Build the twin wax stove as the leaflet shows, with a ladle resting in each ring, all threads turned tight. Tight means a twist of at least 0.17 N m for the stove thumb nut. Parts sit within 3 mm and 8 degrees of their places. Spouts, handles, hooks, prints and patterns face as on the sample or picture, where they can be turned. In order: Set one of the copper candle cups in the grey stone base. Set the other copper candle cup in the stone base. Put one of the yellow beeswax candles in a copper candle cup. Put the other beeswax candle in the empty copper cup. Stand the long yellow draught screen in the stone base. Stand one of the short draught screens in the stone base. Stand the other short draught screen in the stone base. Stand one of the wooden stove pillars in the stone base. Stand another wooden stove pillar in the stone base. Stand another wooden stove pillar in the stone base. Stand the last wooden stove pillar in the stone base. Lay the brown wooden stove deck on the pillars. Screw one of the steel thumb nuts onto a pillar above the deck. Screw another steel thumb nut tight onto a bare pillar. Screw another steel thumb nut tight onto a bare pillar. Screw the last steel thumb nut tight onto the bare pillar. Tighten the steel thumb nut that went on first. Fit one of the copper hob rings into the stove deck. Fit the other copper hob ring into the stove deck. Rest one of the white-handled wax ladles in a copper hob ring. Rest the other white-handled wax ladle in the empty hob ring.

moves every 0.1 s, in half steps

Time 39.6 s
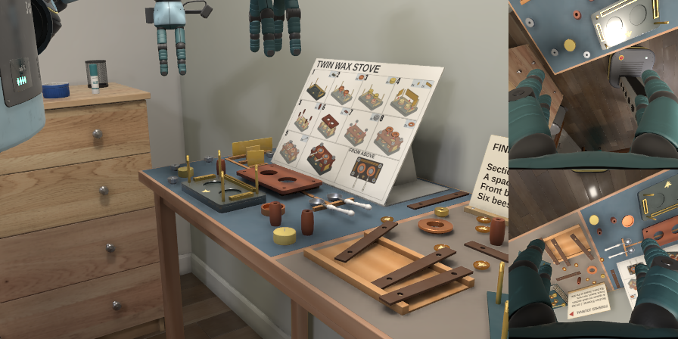C515 R508505456500600500484500599112t519434631i519566631m481566631r481434631e472452387 L456519539500600500516500401112t519566631i519434631m481434631r481566631e382479555

R497498497t500501500i500499500m500499500r500501500 L497498497
R497500495t500512500i500488500m500488500r500512500
R496504493500496500500
R496510486500492500500t500511500i500489500m500489500r500511500
R494518479500488500500t500510499i500490499m500490499r500510499
R492528469500482500500t500511500i500490500m500490500r500510500
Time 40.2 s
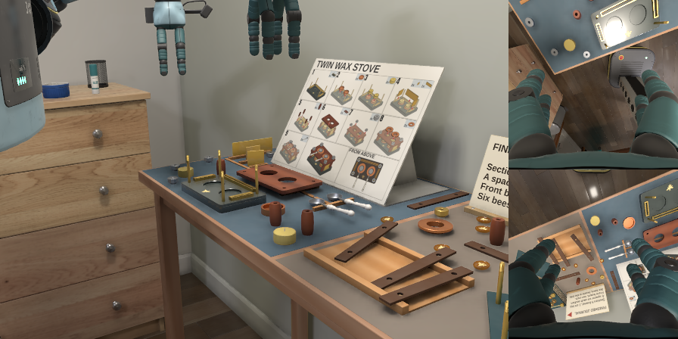C515 R508506454500600500481500598091t519447631i519554632m481554632r481446632e472452386 L456519539500600500516500401112t519566631i519434631m481434631r481566631e382479555

R490536461500476500500t500511500i500489500m500489500r500511500
R490542453500470500500t500512500i500489500m500489500r500511500
R489548449500468500500t500512500i500489500m500489500r500511500
R488552445500466500500t500511500i500489500m500489500r500511500
R487552443500466500500t500505500i500491500m500491500r500509500
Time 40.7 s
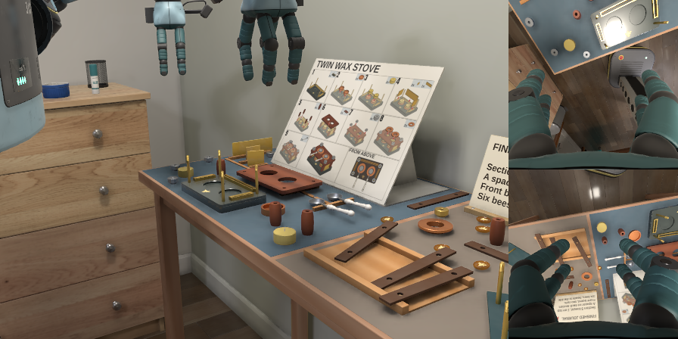C515 R506515446500600500463500593059t519464631i519539631m481539631r481461631e475453375 L456519539500600500516500401112t519566631i519434631m481434631r481566631e382479555

R487552443500464500500t500503500i500495500m500495500r500505500
R487552443500464500500
R486552446500464500500t500508498i500491498m500491498r500509498
R488552445500464500500t500501499i500498499m500498499r500502499
R488554445500464500500t500499500i500499500m500499500r500501500
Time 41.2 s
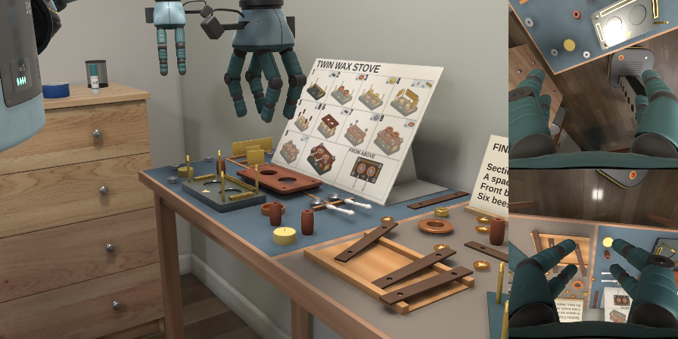C515 R504526435501600500440500580042t519472631i519530631m481530631r481470631e476457364 L456519539500600499516500401112t519566631i519434631m481434631r481566631e382479555

R487554443498466501500
R487552443498466501500
R485552444498466501500
R488552445501464502500
R488552445500464500500
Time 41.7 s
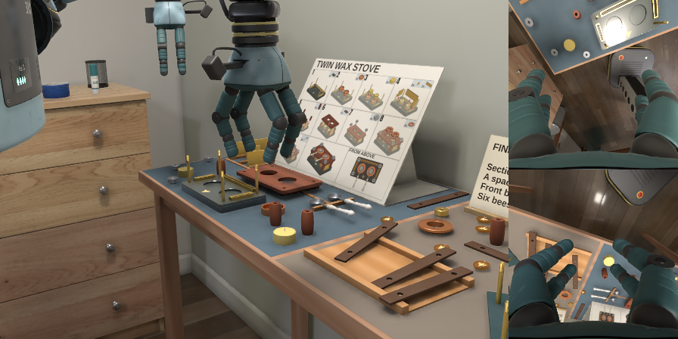C515 R501538423500600500420500561046t519469631i519531631m481531631r481469631e476461353 L456519539500600499516500401112t519566631i519434631m481434631r481566631e382479555

R488554445500464500500
R487554443500464500500
R488552445500466500500
R488548447500468500500e491518465
R488542455500472500500e492516471
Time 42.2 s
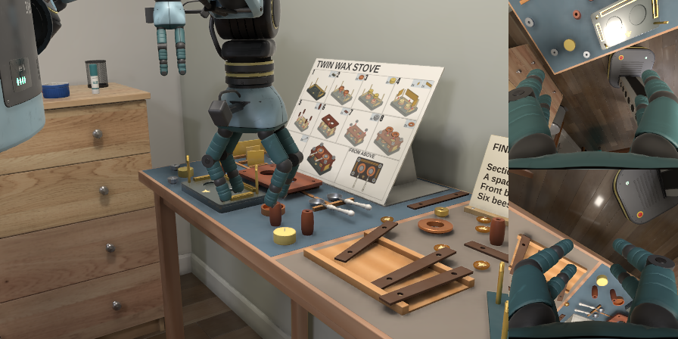C515 R500548413500600500409500541046t519469631i519531631m481531631r481469631e475467344 L456519539500600500516500401112t519566631i519434631m481434631r481566631e382479555

R490536463500476500500e495520472
R492526471498482501500e498526476
R494518479500488500500e499528480
R496510486e500524485
R496504493500496500500
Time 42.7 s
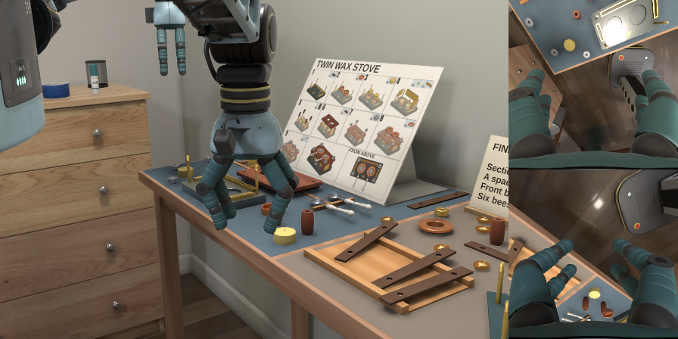C515 R498555406500600500404500526046t519469631i519531631m481531631r481469631e474472339 L456519539500600500516500401112t519566631i519434631m481434631r481566631e382479555

hold
R498500499
hold
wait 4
R497498497
hold
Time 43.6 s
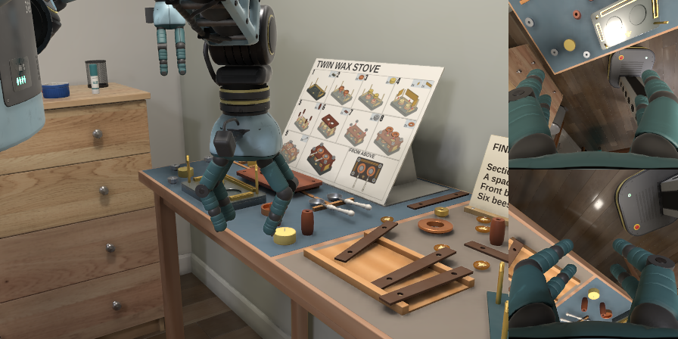C515 R498555406500600500403500525046t519469631i519531631m481531631r481469631e474472338 L456519539500600500516500401112t519566631i519434631m481434631r481566631e382478555

hold
hold
B501500501
B506503506
B516508515
B527514526
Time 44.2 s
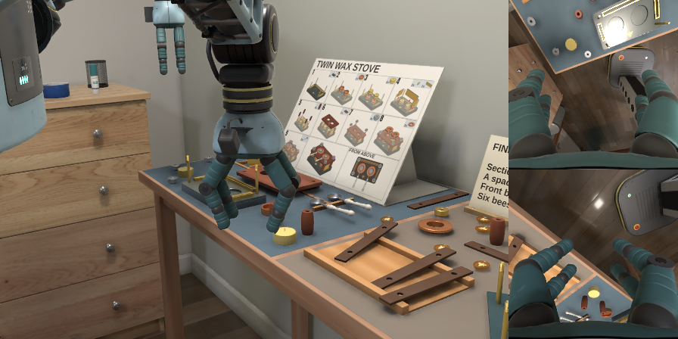C515 R500555408500600501403500524046t519469631i519531631m481531631r481469631e478472341 L455518541500600500518500402112t519566631i519434631m481434631r481566631e383479556

L506504507 B538520535
B546525543
B552528548
B555530552
B556531554
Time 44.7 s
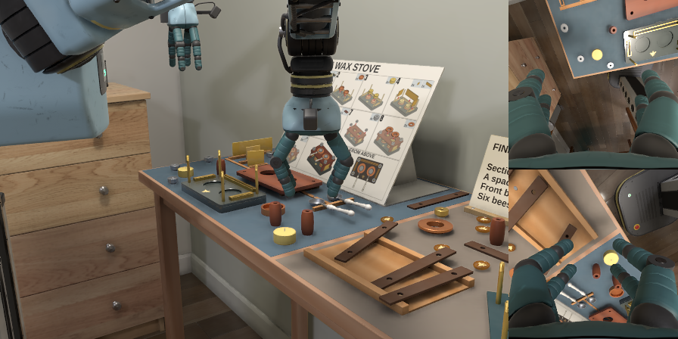C515 R523555443500600500400500509046t519469631i519531631m481531631r481469631e511472373 L459519568500600500533500406112t519566631i519434631m481434631r481566631e384479570

B555530553
B551528550
B546525544
B539521537
B530516528
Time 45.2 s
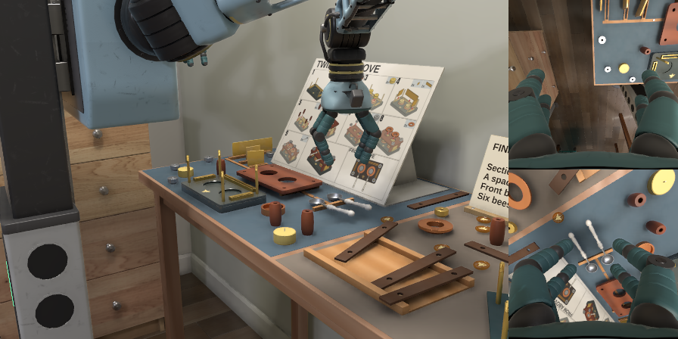C515 R541555484500600500400500492046t519469631i519531631m481531631r481469631e541472412 L457519596500600499548499413112t519566631i519434631m481434631r481566631e382478585

B519510518
B508504508
hold
hold
hold
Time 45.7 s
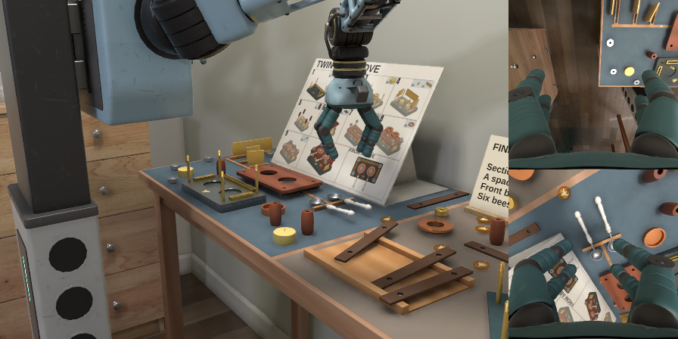C515 R543555491500600500401500488046t519469631i519531631m481531631r481469631e546472420 L455518600500600500551500414112t519566631i519434631m481434631r481566631e381478588

hold
hold
hold
hold
hold
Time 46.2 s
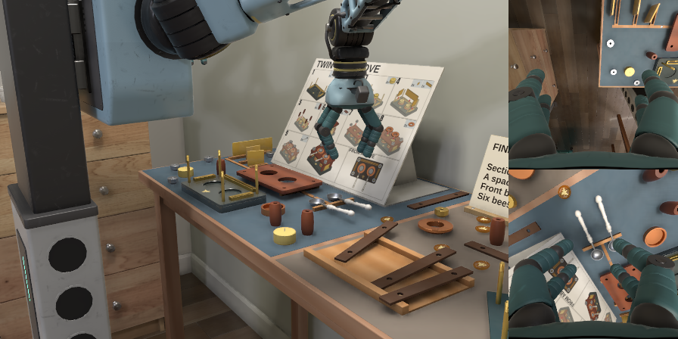C515 R543555492500600500401500488046t519469631i519531631m481531631r481469631e546472420 L455519601500600499551500414112t519566631i519434631m481434631r481566631e381478588

L501500498
L511508510499496498500
L527520524499490496500e528540528
L547534539499480496500e547568544
L570552546501474496500e574592555
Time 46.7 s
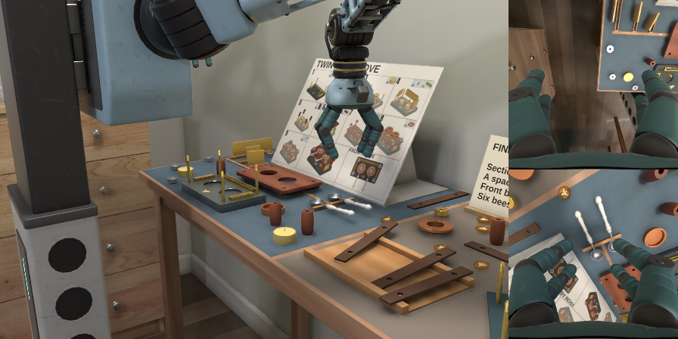C515 R543555492500600500401500488046t519469631i519531631m481531631r481469631e546472420 L459521604501600499555498417112t519566631i519434631m481434631r481566631e385484592

L591566547501470498500e598604557
L602576535500468500500e609608546
L603574521501470502500e612596533
L591564507503474503500
L568546499505482503500
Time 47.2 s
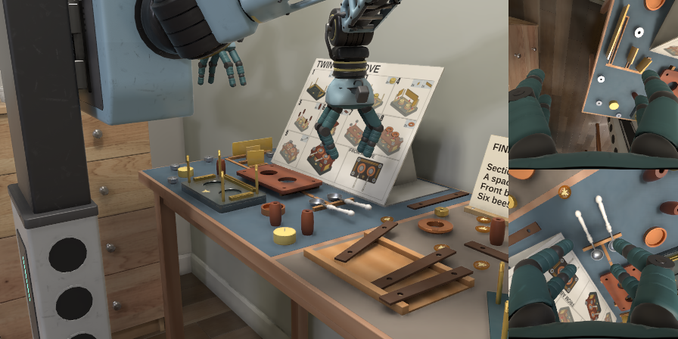C515 R543555492500600500401500488046t519469631i519531631m481531631r481469631e546472420 L478536612501600498572498430112t519566631i519434631m481434631r481566631e406504601

L540526494
hold
L503502497502498499500
L499500498
hold
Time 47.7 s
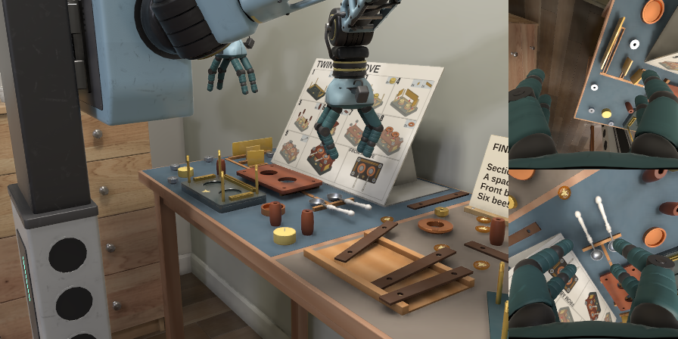C515 R543555492500600500401500488046t519469631i519531631m481531631r481469631e546472420 L484539611500600500575500434112t519566631i519434631m481434631r481566631e411507601

hold
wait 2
L497496497
L497496495
hold
hold
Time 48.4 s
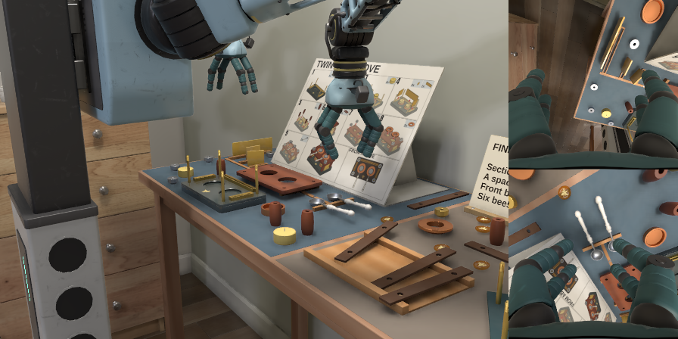C515 R543555492500600500401500488046t519469631i519531631m481531631r481469631e546472420 L483539611500600500575500434112t519566631i519434631m481434631r481566631e411507601

hold
L508510500499498504500
L520522505496494507500e534506504
L542546512493488514500e563506504
L559566520491482519500e590504503
L573586524490478523500e612514495
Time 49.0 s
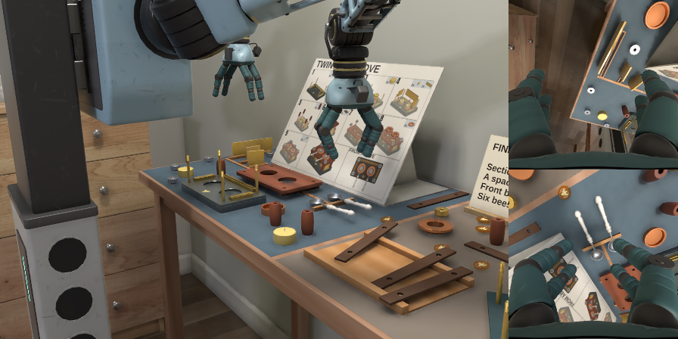C515 R543555492500600500401500488046t519469631i519531631m481531631r481469631e546472420 L489545613493600496579503438112t519566631i519434631m481434631r481566631e419508602

L577596527488476524500
L566604522489480520500
L550608516491486515500
L527592507
L513570503501496504500
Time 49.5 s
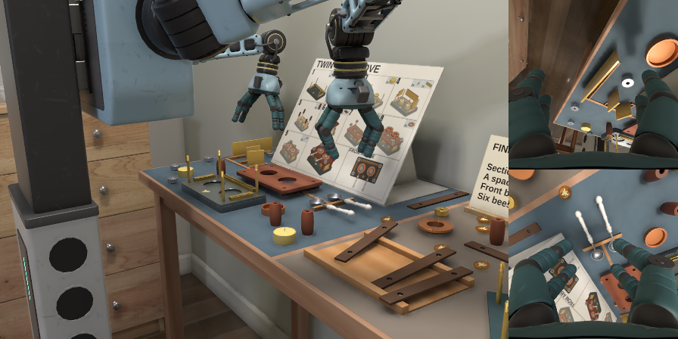C515 R543555492500600500401500488046t519469631i519531631m481531631r481469631e546472420 L501564617481597486585509448112t519566631i519434631m481434631r481566631e440513597

L502540499
hold
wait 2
L499498498
hold
L501498498499500498500t500488500i500512500m500512500r500488500
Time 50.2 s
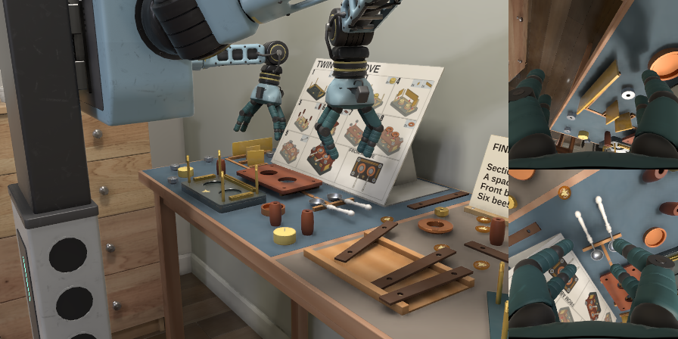C515 R543555492500600500401500488046t519469631i519531631m481531631r481469631e546472420 L502572617480597486585511449112t519566631i519434631m481434631r481566631e442515596

L505496495
L510494491501498496500t500489500i500511500m500511500r500489500
L520492489505494495500t500489499i500510499m500510499r500490499
L531488484506492492500t500489500i500511500m500511500r500489500
L542486479510490489500t500489500i500511500m500511500r500489500
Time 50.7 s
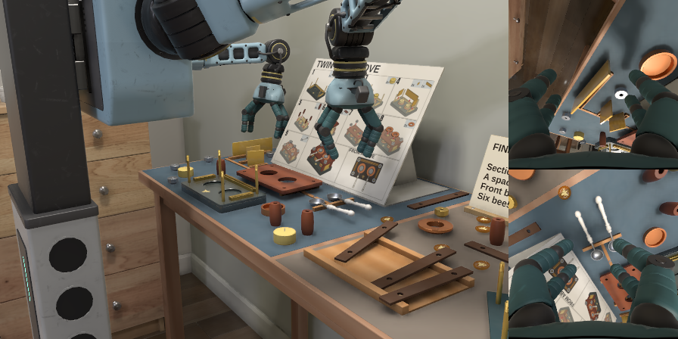C515 R543555492500600500401500488046t519469631i519531631m481531631r481469631e546472420 L505571616483598487587509451082t519548631i519450631m481450631r481550631e442515596

L549482473511488487500t500488500i500512500m500512500r500488500
L555480471511486485500t500488500i500511500m500511500r500489500
L558480468512486484500t500489500i500511500m500511500r500489500
L562484469512486484500t500495500i500505500m500505500r500495500
L560494470513486486500t500497500i500505500m500505500r500495500
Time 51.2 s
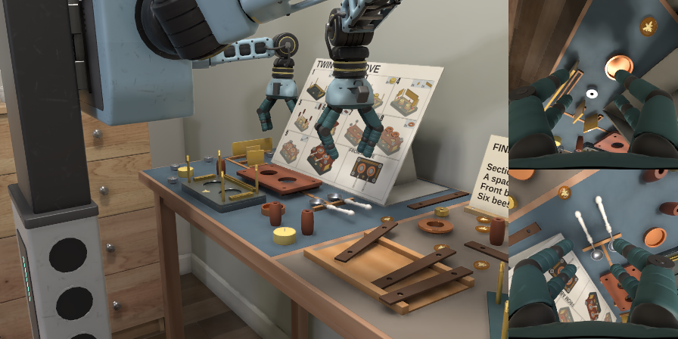C515 R543555492500600500401500488046t519469631i519531631m481531631r481469631e546472420 L516567611493600493591504459053t519533631i519464631m481464631r481536631e446515595

L551512474511488487500i500502500m500502500r500498500
L538528480508490490500t500492498i500512498m500512498r500488498
L523536486t500499500i500503500m500503500r500497500
L511534493503496497500t500492498i500513497m500513497r500486497
L503526495t500503501i500498501m500498501r500502501
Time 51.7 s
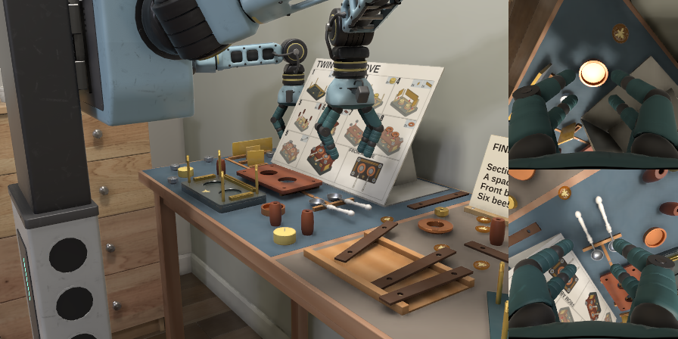C515 R543555492500600500401500488046t519469631i519531631m481531631r481469631e546472420 L525571607500600499594500466041t519528630i519471631m481471631r481529631e450517592

L499516498
Li500494501m500494501r500506501
L498502499
hold
hold
hold
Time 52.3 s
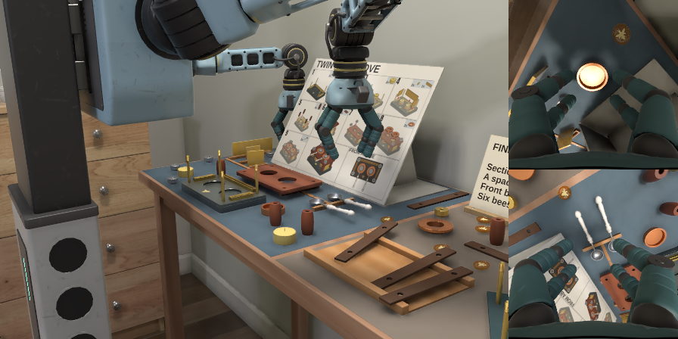C515 R543555492500600500401500488046t519469631i519531631m481531631r481469631e546472420 L525574607500600500594500467046t519531631i519469631m481469631r481531631e450518592

L496514501
L495532503500502500500
L495542503
L496540501
L498526499
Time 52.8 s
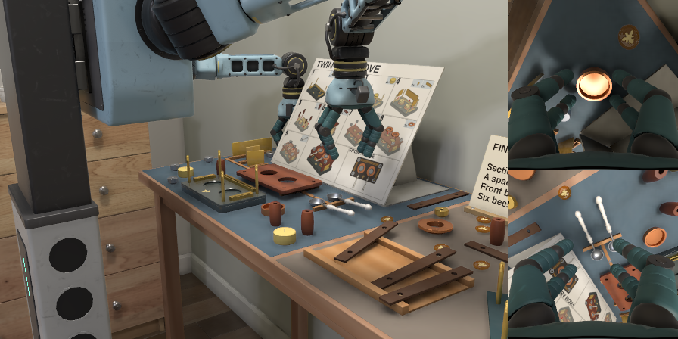C515 R543555492500600500401500488046t519469631i519531631m481531631r481469631e546472420 L525581608500600500594500466046t519531631i519469631m481469631r481531631e450520591

hold
hold
Lt500494500i500506500m500506500r500494500
Lt500488500i500512500m500512500r500488500
Lt500488500i500512500m500512500r500488500
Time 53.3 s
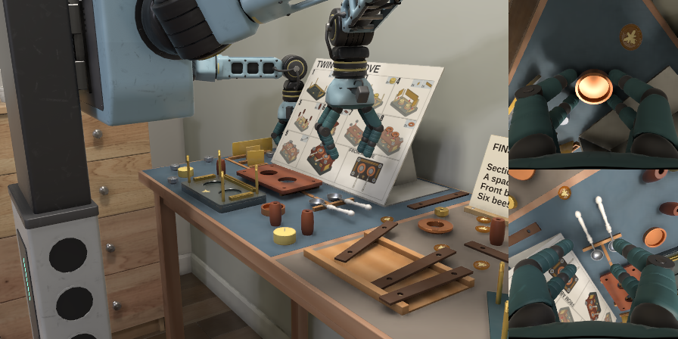C515 R543555492500600500401500488046t519469631i519531631m481531631r481469631e546472420 L525582608500600500594500466033t519524631i519475631m481475631r481524631e450520591

Lt500498499i500503499m500503499r500497499
Lt500497498i500506498m500506498r500494498
Lt500492496i500514495m500514495r500487495
Lt500489496i500517494m500518494r500483494
hold
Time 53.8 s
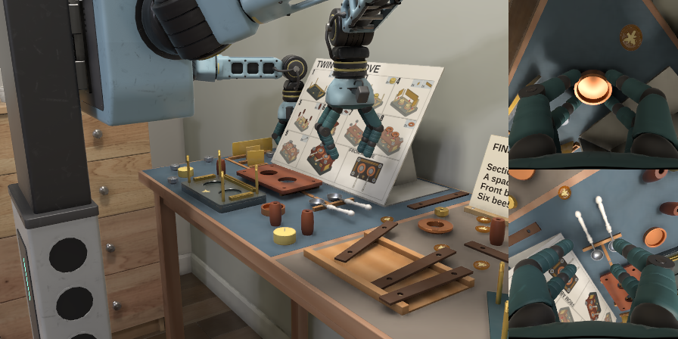C515 R543555492500600500401500488046t519469631i519531631m481531631r481469631e546472420 L525582608500600500594500466027t519521630i519478630m481478630r481522630e450520591

Lm500515495
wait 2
L498484501
L496466501
L488438509500502500500
L474416517500506500500
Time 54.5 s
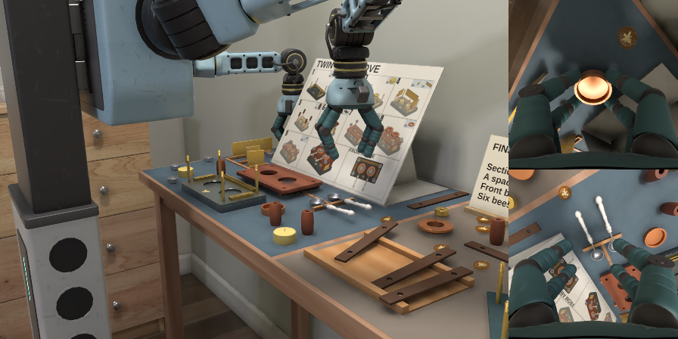C515 R543555492500600500401500488046t519469631i519531631m481531631r481469631e546472420 L525578608500600500594500466027t519521630i519478630m481478630r481522630e449519592

L448408514500516500500
L426414501500526500500
L408438472500536500500
L400460448498542501500
L405478421499546502500
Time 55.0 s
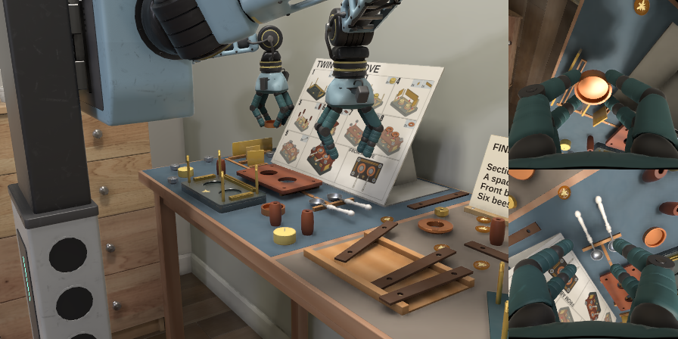C515 R543555492500600500401500488046t519469631i519531631m481531631r481469631e546472420 L508562605501600501584499446027t519521630i519478630m481478630r481522630e434514599

L417488404499548502500
L434496389499548502500
L446502382499548502500
L457504381499546502500
L462504388498544501500
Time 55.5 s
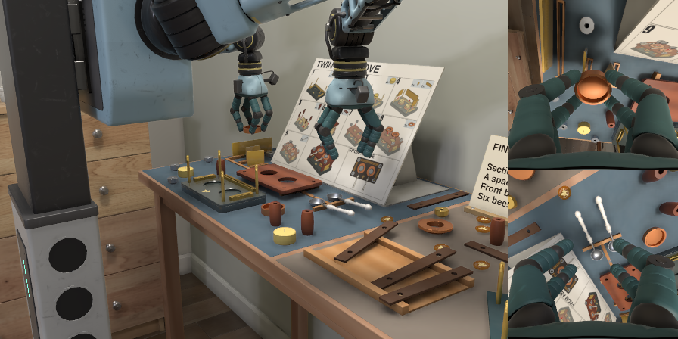C515 R543555492500600500401500488046t519469631i519531631m481531631r481469631e546472420 L496561583501600501562501421027t519521630i519478630m481478630r481522630e422513600

L472504410498534501500
L479502435496524501500
L488502462
L493500481498506501500
hold
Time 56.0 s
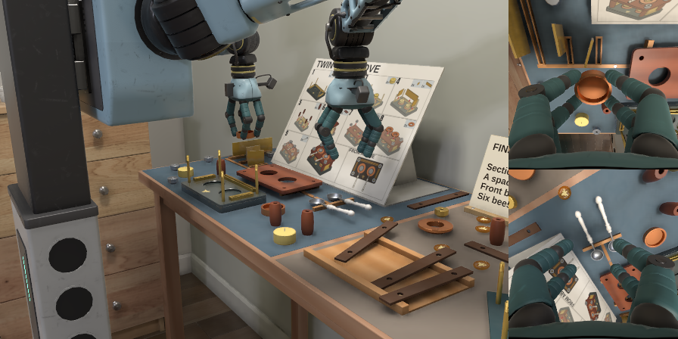C515 R543555492500600500401500488046t519469631i519531631m481531631r481469631e546472420 L493562572501600500550500414027t519521630i519478630m481478630r481522630e422514600

hold
Lt499492498
hold
B496501500
B484503501
B468506502
L491496496500500500500 B455509503
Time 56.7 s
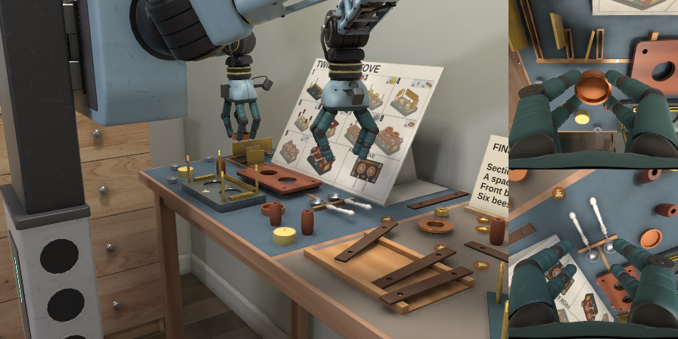C515 R541556491499600500401499488046t519469631i519531631m481531631r481469631e540472418 L490563571500600500550500414027t519522630i519478630m481478630r481522630e415514598

B447511504
B447511504
B454509503
B468506502
B485503501
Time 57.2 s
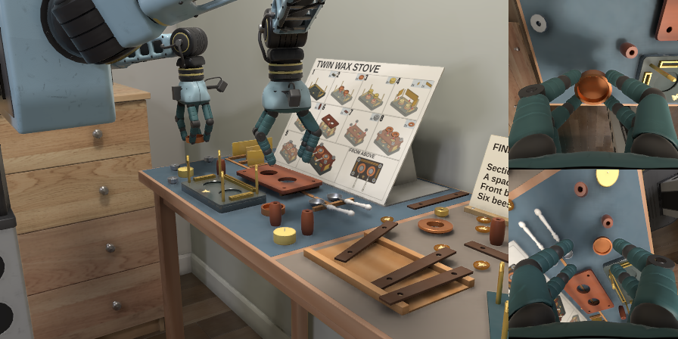C515 R514555483500600500401500487046t519469631i519531631m481531631r481469631e518472412 L463562563501600500551500414027t519522630i519478630m481478630r481522630e391515589

hold
hold
hold
Lt500492498m501516494
hold
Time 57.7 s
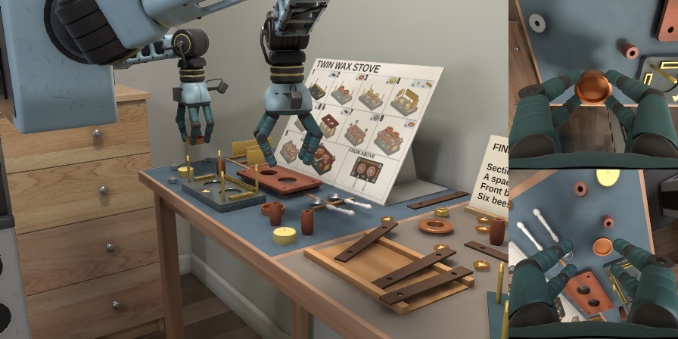C515 R514555483499600500401499487046t519469631i519531631m481531631r481469631e517472411 L463562563500600500551500414027t519522630i519478630m481478630r481522630e391514589

hold
hold
hold
L505496486
L508492469
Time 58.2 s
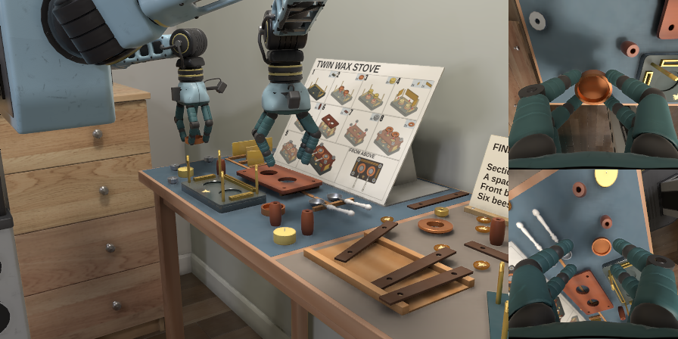C515 R513555483500600500401500487046t519469631i519531631m481531631r481469631e517472411 L462562562500600500551500414027t519522630i519478630m481478630r481522630e391515589

L519486439
L531480413500498500500
L541478394
L544476385500496500500e605506477
L543484381e609486476
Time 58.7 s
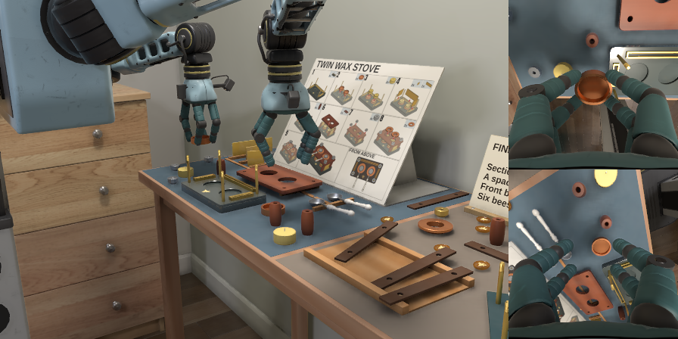C515 R513555483500600500401500487046t519469631i519531631m481531631r481469631e517472411 L469559546500600500552500415027t519522630i519478630m481478630r481522630e406519586

L542498384e605486468
L534532402e582506464
L524560427
L514570457499498498500
L505558480
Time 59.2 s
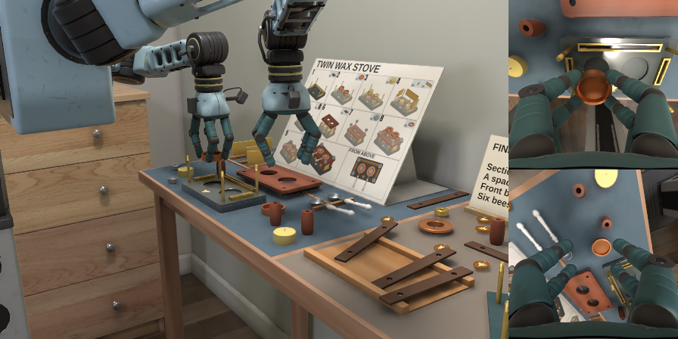C515 R514555482500600500401500487046t519469631i519531631m481531631r481469631e517472411 L476565527499600501553501415027t519522630i519478630m481478630r481522630e422520579

L500536494m501515495
L498516499
hold
hold
hold
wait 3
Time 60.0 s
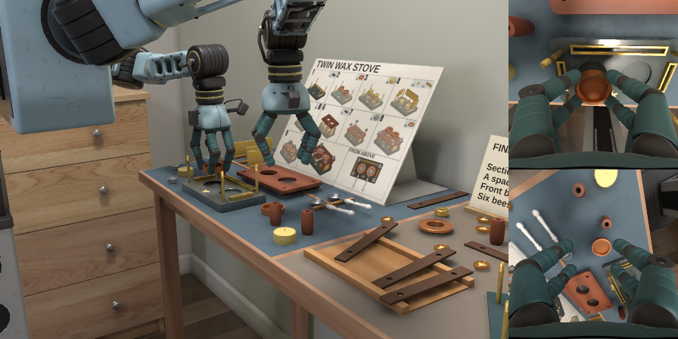C515 R513555482500600500401500487046t519469631i519531631m481531631r481469631e517472411 L476570526500600500554500416027t519522630i519478630m481478630r481522630e421522579

L498498501
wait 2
L497508503
L497520503i501514495m501515495r501484494
L497532503
L497538503
L497534503
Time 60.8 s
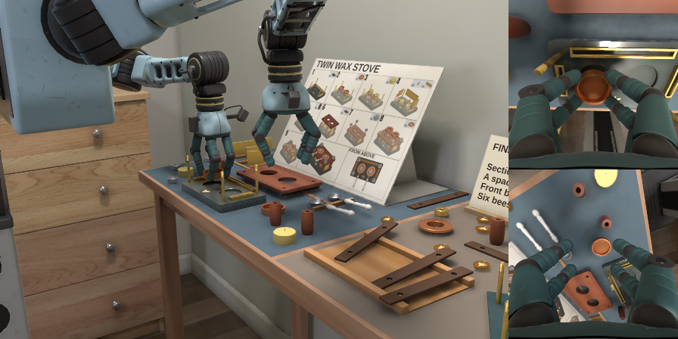C515 R513555483500600500401500487046t519469631i519531631m481531631r481469631e517472411 L476575527500600500554500416027t519522630i519479630m481478630r481522630e420523579

L496526501t499494498i501510497m501511496r501488496
Lt500498500i500504499m500504499r500496499
Lt500501500i500499500m500499500r500501500
Lt500503500i500497500m500497500r500503500
Lt500505500i500496500m500496500r500505500
